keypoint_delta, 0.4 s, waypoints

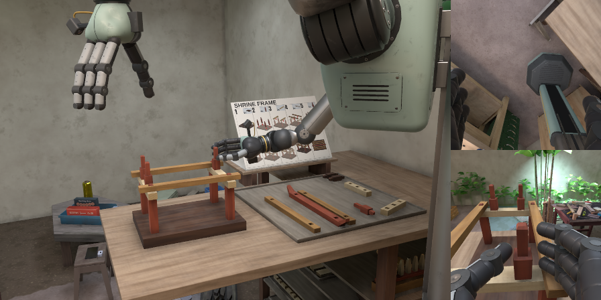R -32 350 1339, -95 13 -29, -30 -8 95, 28, tips 0 -25 145, 23 21 146, 0 21 146, -23 21 147. L -181 73 713, 0 100 0, 46 0 89, 126, tips 0 76 145, 23 -74 147, 0 -74 147, -23 -74 147. Base. Camera 559, -1 24 97, 100 3 0

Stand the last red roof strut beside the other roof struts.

R545477507506520496500504501t500500500i500503500m500503500r500502500 L500500500
